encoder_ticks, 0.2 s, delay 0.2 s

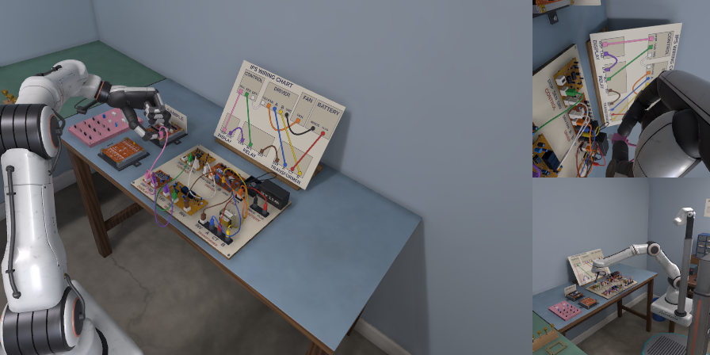R joints -52 32 78 -94 102 14, 591 307 1005, 6 -79 -61, 100 6 2, 0, tips 24 52 154, 26 80 156, 9 64 89, -14 61 80, -31 60 73. Torso joints 412. Base. Camera 10 -487 1719, 62 42 -66, 63 -77 11
1458,2410,2935,982,3207,2202,0,24,52,154,26,80,156,9,64,89,-14,61,80,-31,60,73,412,0,0,2048

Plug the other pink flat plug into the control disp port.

1516,2531,2822,1009,3111,2242,0,27,64,148,28,70,151,9,65,89,-14,61,79,-31,60,73,412,0,0,2048
